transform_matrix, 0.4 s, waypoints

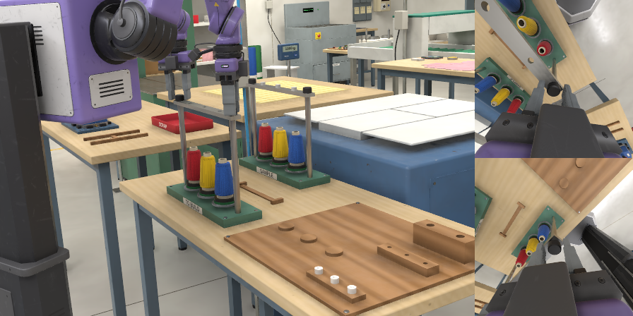R 393 -196 279, -1 0 -100, -90 -43 1, 37. L 524 85 280, 0 0 -100, -33 95 0, 37. Base. Camera -784 -1088 534, 77 58 -25, 59 -81 -6
right matrix: 0.432 -0.902 -0.006 0.393 -0.902 -0.432 -0.001 -0.196 -0.002 0.006 -1.000 0.279; gripper: 0.037
left matrix: -0.945 -0.327 0.004 0.524 -0.327 0.945 -0.001 0.085 -0.003 -0.002 -1.000 0.280; gripper: 0.037
base: 0.000 0.000 0.000

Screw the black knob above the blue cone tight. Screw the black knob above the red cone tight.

right matrix: 1.000 -0.030 -0.006 0.394 -0.030 -1.000 0.001 -0.196 -0.006 -0.001 -1.000 0.279
left matrix: -0.147 -0.989 -0.004 0.523 -0.989 0.147 0.000 0.085 0.001 0.004 -1.000 0.280
